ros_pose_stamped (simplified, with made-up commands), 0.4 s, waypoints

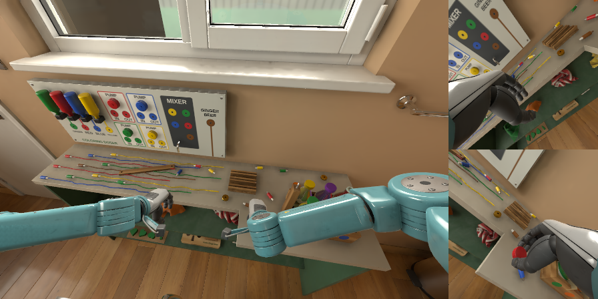R 381 -47 77, 1 0 -100, 100 -7 1, 25, tips 15 26 124, 21 66 125, 4 67 126. L 360 242 101, -1 0 -100, -100 0 1, 35, tips 15 -22 124, 21 -72 126, 4 -72 126. Base. Camera 127 12 641, 72 10 -69, 14 -99 0
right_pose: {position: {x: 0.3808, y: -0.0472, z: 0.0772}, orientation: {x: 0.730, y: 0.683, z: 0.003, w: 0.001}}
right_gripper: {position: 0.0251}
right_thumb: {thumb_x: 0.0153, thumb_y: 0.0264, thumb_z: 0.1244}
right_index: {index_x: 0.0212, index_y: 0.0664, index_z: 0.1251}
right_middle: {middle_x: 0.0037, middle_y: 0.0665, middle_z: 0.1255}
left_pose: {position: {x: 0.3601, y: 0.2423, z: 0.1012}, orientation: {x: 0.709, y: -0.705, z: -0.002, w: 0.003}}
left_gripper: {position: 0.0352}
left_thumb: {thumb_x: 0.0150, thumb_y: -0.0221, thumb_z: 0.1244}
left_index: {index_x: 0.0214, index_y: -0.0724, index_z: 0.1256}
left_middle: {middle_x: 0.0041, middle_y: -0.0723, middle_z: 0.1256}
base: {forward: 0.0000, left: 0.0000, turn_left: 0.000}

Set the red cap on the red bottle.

right_pose: {position: {x: 0.3999, y: -0.0964, z: 0.1894}, orientation: {x: 0.729, y: 0.685, z: 0.001, w: 0.000}}
right_gripper: {position: 0.0102}
right_thumb: {thumb_x: 0.0160, thumb_y: 0.0397, thumb_z: 0.1213}
right_index: {index_x: 0.0208, index_y: 0.0590, index_z: 0.1233}
right_middle: {middle_x: 0.0043, middle_y: 0.0617, middle_z: 0.1242}
left_pose: {position: {x: 0.3601, y: 0.2422, z: 0.1011}, orientation: {x: 0.709, y: -0.705, z: -0.002, w: 0.003}}
left_gripper: {position: 0.0351}
left_thumb: {thumb_x: 0.0150, thumb_y: -0.0216, thumb_z: 0.1244}
left_index: {index_x: 0.0213, index_y: -0.0723, index_z: 0.1256}
left_middle: {middle_x: 0.0041, middle_y: -0.0729, middle_z: 0.1256}
base: {forward: 0.0001, left: 0.0003, turn_left: 0.000}
